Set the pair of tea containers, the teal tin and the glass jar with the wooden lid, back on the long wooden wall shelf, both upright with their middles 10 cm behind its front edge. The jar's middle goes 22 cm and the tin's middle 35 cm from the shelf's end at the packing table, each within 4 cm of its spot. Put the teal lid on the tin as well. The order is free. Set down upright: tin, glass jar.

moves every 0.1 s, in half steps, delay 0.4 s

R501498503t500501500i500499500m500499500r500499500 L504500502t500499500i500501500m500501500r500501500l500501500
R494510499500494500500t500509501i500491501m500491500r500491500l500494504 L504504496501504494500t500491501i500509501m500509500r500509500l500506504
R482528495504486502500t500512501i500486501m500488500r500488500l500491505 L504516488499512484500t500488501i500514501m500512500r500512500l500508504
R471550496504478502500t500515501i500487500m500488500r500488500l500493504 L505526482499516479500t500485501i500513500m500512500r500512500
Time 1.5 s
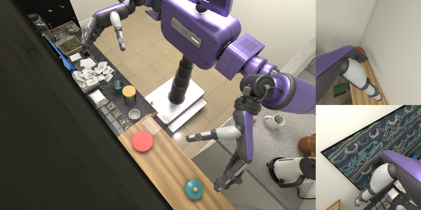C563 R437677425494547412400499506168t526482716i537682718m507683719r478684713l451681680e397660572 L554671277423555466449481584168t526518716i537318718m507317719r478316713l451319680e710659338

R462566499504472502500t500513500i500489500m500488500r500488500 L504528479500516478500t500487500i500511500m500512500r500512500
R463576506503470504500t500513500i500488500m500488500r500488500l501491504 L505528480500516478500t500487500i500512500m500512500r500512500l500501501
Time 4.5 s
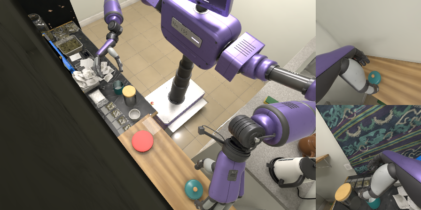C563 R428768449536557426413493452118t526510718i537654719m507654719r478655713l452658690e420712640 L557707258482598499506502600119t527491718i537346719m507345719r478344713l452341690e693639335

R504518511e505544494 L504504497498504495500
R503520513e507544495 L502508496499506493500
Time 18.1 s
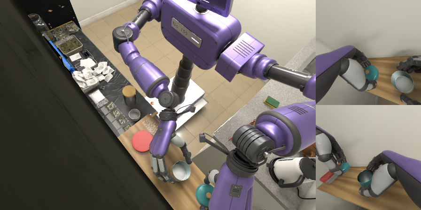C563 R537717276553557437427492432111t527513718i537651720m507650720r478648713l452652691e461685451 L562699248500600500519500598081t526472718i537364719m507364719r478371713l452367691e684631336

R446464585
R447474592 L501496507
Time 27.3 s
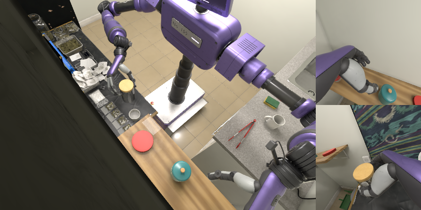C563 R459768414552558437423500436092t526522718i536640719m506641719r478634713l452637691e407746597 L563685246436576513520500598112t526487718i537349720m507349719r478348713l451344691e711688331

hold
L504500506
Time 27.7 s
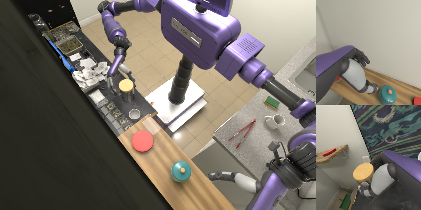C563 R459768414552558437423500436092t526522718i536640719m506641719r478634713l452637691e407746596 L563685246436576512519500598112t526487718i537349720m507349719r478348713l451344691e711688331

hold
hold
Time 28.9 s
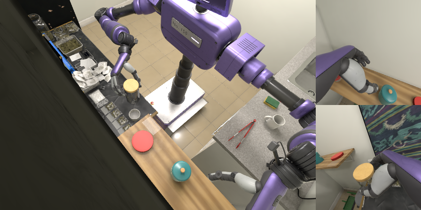C563 R470752404551558436422500437092t526522718i536640719m506641719r478634712l452637691e403748576 L563685247436576512519501598112t526487718i537349720m507349719r478348713l451344691e711688331

R560414452
R563416451
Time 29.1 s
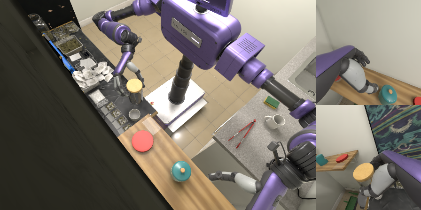C563 R477743398551558437422500437092t526522718i536640719m506641719r478634712l452637691e402747563 L563685246436576512519501598112t526487718i537349720m507349719r478348713l451344691e711688331

R562414453
R560414452
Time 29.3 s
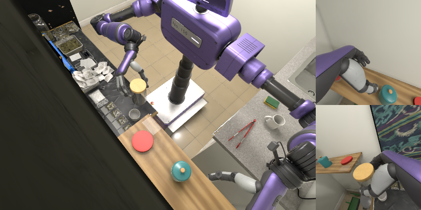C563 R483734393551558436422500438092t526522718i536640719m506641719r478634712l452637691e401743548 L563685246436576512519501598112t526487718i537349720m507349719r478348713l451344691e711688331

R559414454t501530496i500483498m501489498r500498500
R559416454
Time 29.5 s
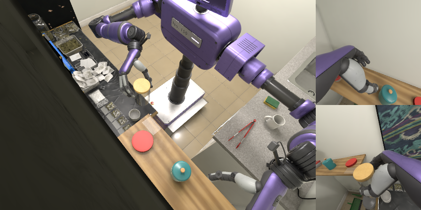C563 R491724386551558436422500438092t526522718i536640719m506641719r478634712l452637691e403736528 L563685246437576512519501598112t526487718i537349720m507349719r478348713l451344691e711688331

R559416454
R560414452
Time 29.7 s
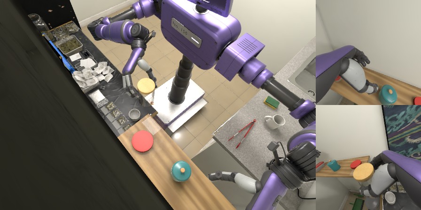C563 R497715381551558437422500438092t526522718i536640719m506641719r478634712l452637691e405729516 L563685246437576512519501598112t526487718i537349720m507349719r478348713l451344691e711688331

R562414453
R559414454e545450429
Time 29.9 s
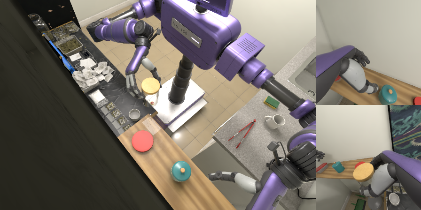C563 R503707376551558437422500437092t526522718i536640719m506641719r478634713l452637691e408722505 L563685246437576512519501598112t526487718i537349720m507349719r478348713l451344691e711688331

R559414454496502500500
R558414453
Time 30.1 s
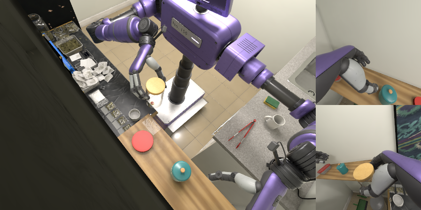C563 R510698370551558437422500437092t526522718i536640719m506641719r478634713l452637691e413714495 L563685246437576512519501598112t526487718i537349720m507349719r478348713l451344691e711688331

R558416451
R556420448
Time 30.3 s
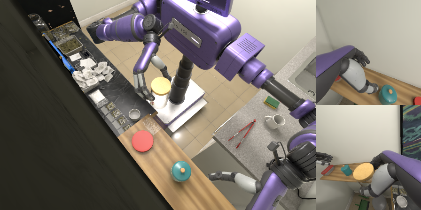C563 R514692366551559437422500437092t526522718i536640719m506641719r478634713l452637691e415710490 L563685246437576512519500598112t526487718i537349720m507349719r478348713l451344691e711688331

R552426446e534426472
R548430446e523396494
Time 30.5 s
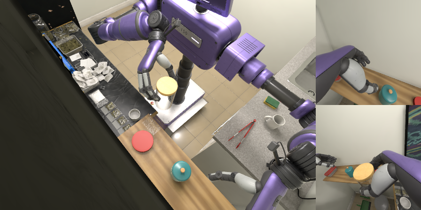C563 R522681360551559437422500437092t526522718i536640719m507641719r478634713l452637691e424698478 L563685246437576512519500598112t526487718i537349720m507349719r478348713l451344691e711688331

R543432441e521382506
R540436435e529380510
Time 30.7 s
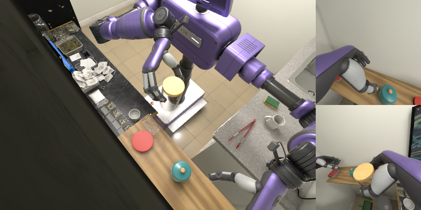C563 R527674355551559437422500437092t526522718i536640719m507641719r478634713l452637691e427694475 L563685246437576512519500598112t526487718i537349720m507349719r478348713l451344691e711688331

R529454421e532392512
R513478408e535408511
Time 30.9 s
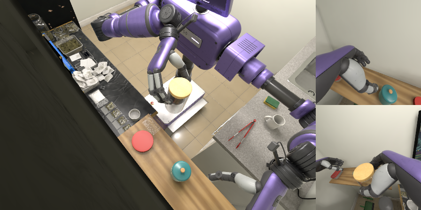C563 R533668349551559437422500437092t526522718i536640719m507641719r478634713l452637691e433685470 L563685246437576512519500598112t526487718i537349720m507349719r478348713l451344691e711688331

R485512410494504499500e520432517
R461542422e505454521
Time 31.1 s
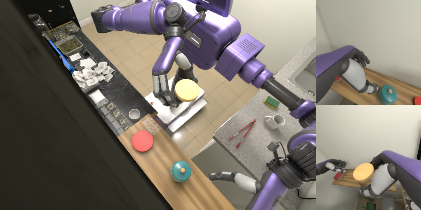C563 R539660340551559437422500437092t526522718i536640719m507641719r478634713l452637691e439663470 L563685247437576512519500598112t526487718i537349720m507349719r478348713l451344691e711688331

R445566441t502529496r500496500e495468522
R439576453e487496513
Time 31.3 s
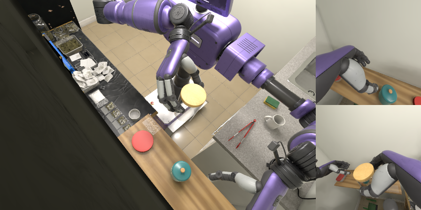C563 R542658330551559438422500437092t526522718i536640719m507641719r478634713l452637691e444651471 L563685247437576512519500598112t526487718i537349720m507349719r478348713l451344691e711688331

R438580459e477534497
R438584459
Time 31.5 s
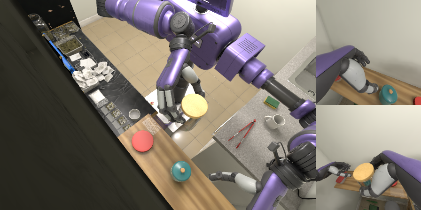C563 R540660322551559438422500437092t526522718i536640719m507641719r478634713l452637691e446646472 L563685246437576512519500598112t526487718i537349720m507349719r478348713l451344691e711688331

R440584459500506500500
R445588459
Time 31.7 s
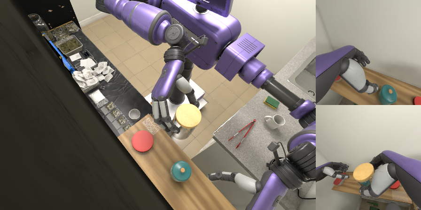C563 R534670314552558436422500437092t526522718i536640719m507641719r478634713l452637691e446641475 L563685246437576512519500598112t526487718i537349720m507349719r478348713l451344691e711688331

R458584463e486586470
R470584467e490586470
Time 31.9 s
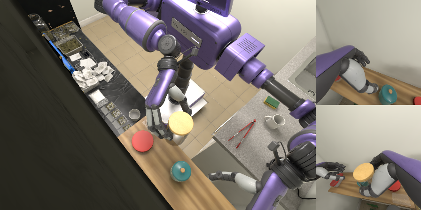C563 R529677311551557436422499437092t526522718i536639719m507641719r478634713l452637691e445643475 L563685246436576512519501598112t526487718i537349720m507349719r478348713l451344691e711688331

R482574473e498572472
R492562480e500562478
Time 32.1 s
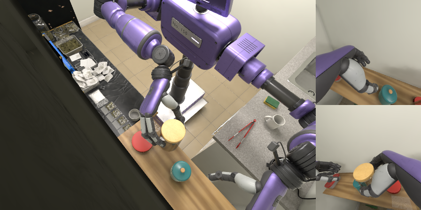C563 R522688305551557436422500438092t526522718i536639719m507641719r478634713l452637691e442652472 L563685246436576512519501598112t526487718i537349720m507349719r478348713l451344691e711688331

R498546490e504548479
R502534496
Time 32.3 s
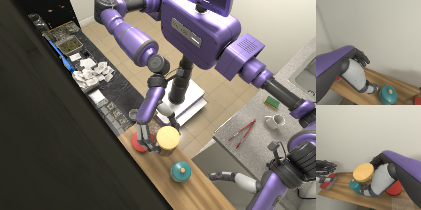C563 R519697301551558436422500438092t526522718i536639719m507641719r478634713l452637691e441659470 L563685246436576512519501598112t526487718i537349720m507349719r478348713l451344691e711689331

R503520499
hold
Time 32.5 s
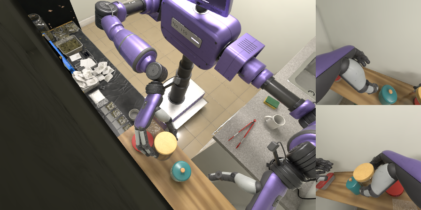C563 R518702298551558436422500438092t526522718i536639719m507641719r478634713l452637691e441662468 L563685246436576512519500598112t526487718i537349720m507349719r478348713l451344691e711688331

hold
hold
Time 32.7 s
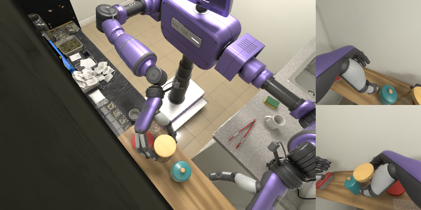C563 R518708297550557435421499438092t526522718i536639719m507641719r478634713l452637691e442667466 L563685246436576512519500598112t526487718i537349720m507349719r478348713l451344691e711688331

Rt500528496i500484498m500490498
Rt500513499i500492499m500495499r500498500
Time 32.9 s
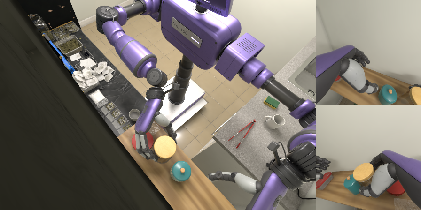C563 R518708296550557435421499439092t527522718i536639719m507640719r478633713l452637691e442667466 L563685246437576512519500598112t526487718i537349720m507349719r478348713l451344691e711688331

Rt499500500i499500500m500501500r500501500
R500500504t500499500i500502500m500502500r500502500l500502500
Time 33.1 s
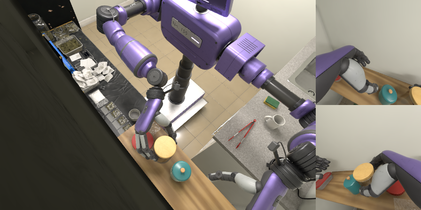C563 R518708296550557435421499439092t527522718i537640719m507640719r478633713l452637691e442667466 L563685246437576512519500598112t526487718i537349720m507349719r478348713l451344691e711688331

Rt500498500i500503500m500503500r500503500l500504500
R499498506t500497500i500504500m500504500r500504500l500505500
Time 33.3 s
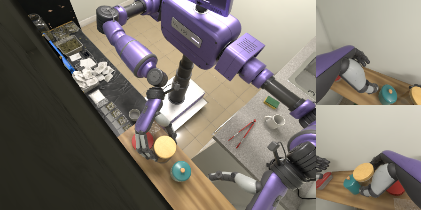C563 R518708296550557435421499439092t527522718i537640719m507640719r478633713l452637691e442667466 L563685246437576512519500598112t526487718i537349720m507349719r478348713l451344691e711688331

R498496508t499492500i500508500m500508500r500513500l500513500
R492490516t499485500i500515500m500515500r500523500l500521498
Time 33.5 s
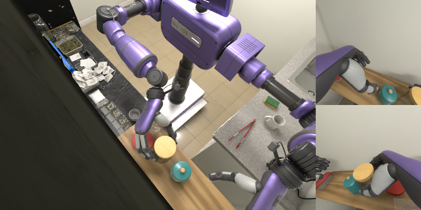C563 R518708296550557435421499439094t527521718i536641719m507641719r478634713l452637691e442667466 L563685246437576512519500598112t526487718i537349720m507349719r478348713l451344691e711688331

R485484526t499481500i500519500m500519500r500526500l500523496
R474476538t500487500
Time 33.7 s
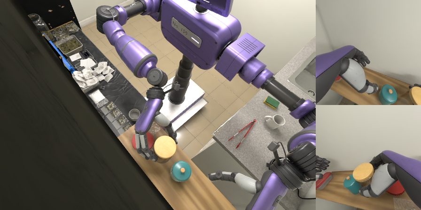C563 R518709297550557435421499439098t527519718i537643719m507644719r478636713l452640691e442667466 L563685246437576512519500598112t526487718i537349720m507349719r478348713l451344691e711688331

R468472546l500506498
R461468554i500502500
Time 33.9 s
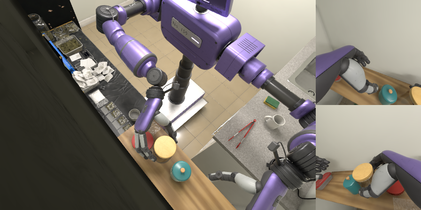C563 R517708298550557435421499439113t527512718i537651720m507651720r478649713l452653691e441667467 L563685246437576512519500598112t526487718i537349720m507349719r478348713l451344691e711688331

R458464561
R453462566
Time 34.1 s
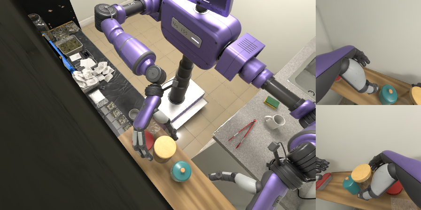C563 R514706301549557434420499440137t526500718i537663720m507664720r478664713l452666687e437665470 L563685246437576512519500598112t526487718i537349720m507349719r478348713l451344691e711688331

R453460566e453482561
R459464560
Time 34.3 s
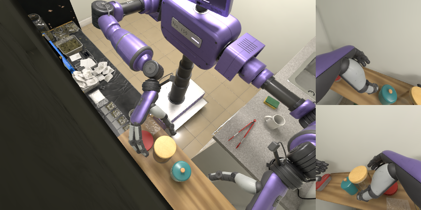C563 R511703305549557434420499440140t526499718i537664720m507665719r478666713l452667687e435665473 L563685247437576512519500598112t526487718i537349720m507349719r478348713l451344691e711688331

R465470552
R472476542 L505500503500500500500
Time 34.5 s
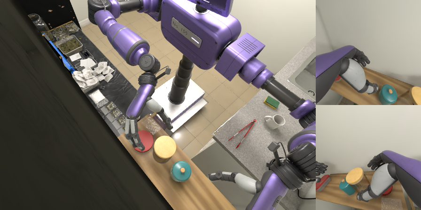C563 R505698314549556434420499440140t526499718i537665720m507665719r478666713l452667687e427662482 L563685246437576512519500598112t526487718i537349720m507349719r478348713l451344691e711688331

R477480533
R488488519
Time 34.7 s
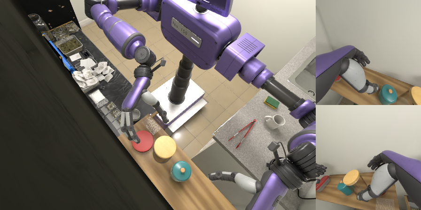C563 R501695318549556433420499440140t526499718i537665720m507665719r478666713l452667687e425660485 L563685247437576512519500598112t526487718i537349720m507349719r478348713l451344691e711688331

R498496508
L504498504
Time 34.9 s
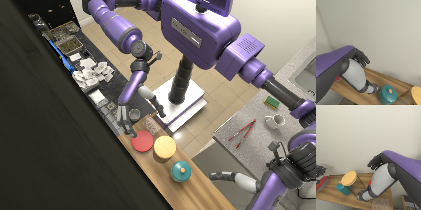C563 R497692324549557434420499440140t526499718i537665720m507665719r478666713l452667687e421658491 L563685247437576512519500598112t526487718i537349720m507349719r478348713l451344691e711688331

hold
hold
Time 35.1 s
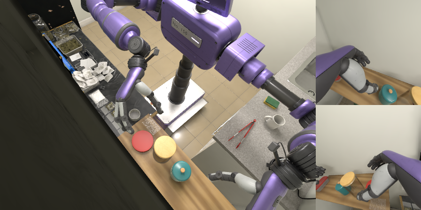C563 R495691327549557434420499440140t526499718i537665720m507665719r478666713l452667687e419657495 L563685246437576512519500598112t526487718i537349720m507349719r478348713l451344691e711688331

hold
hold
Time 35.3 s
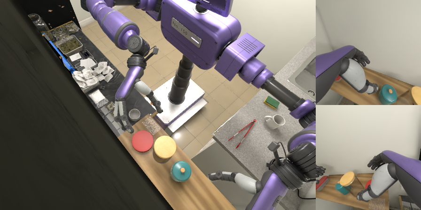C563 R495691327550557435421499439140t526499718i537665720m507665719r478666713l452667687e418656496 L563685246437576512519500598112t526487718i537349720m507349719r478348713l451344691e711688331

hold
hold
